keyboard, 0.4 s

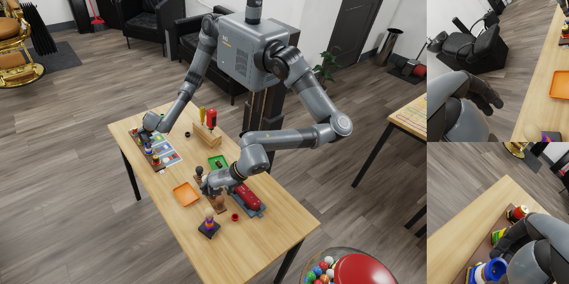R -338 983 1006, 7 99 -8, -63 11 77, 29, tips 15 22 123, 25 67 125, 6 69 125, -14 43 56. L 30 777 558, 0 100 0, 100 0 -9, 58, tips 17 -10 124, 27 -84 125, 6 -85 125, -13 -40 66. Base. Camera 1064, 1 69 72, 100 -1 0

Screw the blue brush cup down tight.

R> d4 r20 w44 q7 z25 thumb 1 -11 0 index 1 13 0 middle 0 12 0 ring 0 -3 8
